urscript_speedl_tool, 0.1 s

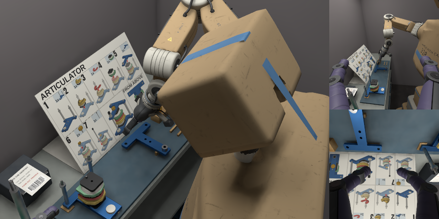R -86 887 880, -37 89 25, -57 -1 -82, 48, tips 0 -33 146, 0 32 147. L -243 562 394, 44 7 90, 90 2 -44, 126, tips 0 75 146, 0 -74 147. Base. Camera 1065, 0 68 73, 100 -1 0

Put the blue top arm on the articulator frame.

speedl(in_tool([0.069, -0.179, 0.138, 0.02, 0.01, 0.04]), a=5) # right
rq_move(162) # right
set_thumb([0.000, 0.000, 0.000]) # right
set_index([0.000, 0.000, 0.000]) # right
speedl(in_tool([0.001, 0.001, 0.005, 0.00, 0.00, 0.00]), a=5) # left
rq_move(0) # left
set_thumb([0.000, 0.000, 0.000]) # left
set_index([0.000, 0.000, 0.000]) # left
set_base([0.000, 0.000, 0.00])
